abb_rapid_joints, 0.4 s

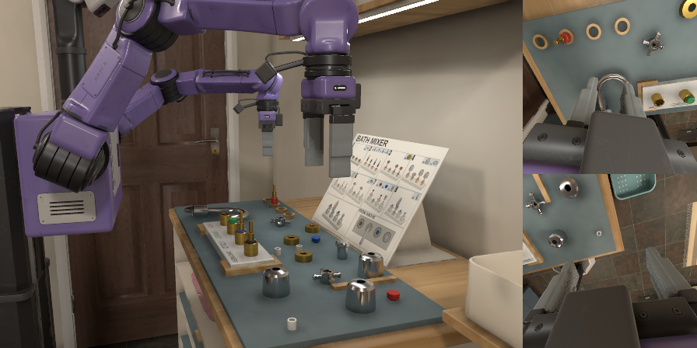R joints 152 1 -46 78 50 -98 -16, 466 -504 291, 0 0 -100, 0 -100 0, 94. L joints 128 38 59 83 -26 -108 55, 555 227 216, 0 0 -100, -28 -96 0, 34. Torso joints 721. Base. Camera 226 -1140 395, 22 96 -17, 98 -22 -1
T_ROB_R: MoveAbsJ [151.6,0.7,-46.2,78.2,49.7,-97.7,-16.0], vmax, fine, tool0;
T_ROB_R: g_MoveTo 94.0;
T_ROB_L: MoveAbsJ [128.4,38.3,58.7,83.2,-25.9,-107.7,54.8], vmax, fine, tool0;
T_ROB_L: g_MoveTo 33.7;
Set_torso [721.5];
Set_base [0.0,0.0,0.0];

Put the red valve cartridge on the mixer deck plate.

T_ROB_R: MoveAbsJ [151.6,0.7,-46.3,78.3,49.6,-97.5,-16.2], vmax, fine, tool0;
T_ROB_L: MoveAbsJ [117.3,43.6,58.1,73.3,-36.6,-101.6,38.8], vmax, fine, tool0;
Set_torso [722.3];
Set_base [0.1,0.0,0.0];
